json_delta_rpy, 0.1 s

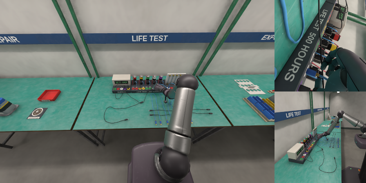R 739 -91 77, 91 -17 -37, 19 98 3, 11, tips 18 29 107, 17 66 108, 6 44 74, -10 40 66, -22 39 59. Base. Camera 23 151 786, 67 -2 -74, -3 -100 0

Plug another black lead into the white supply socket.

{"arm": {"position": {"x": -14.4, "y": 0.2, "z": 7.4}}}
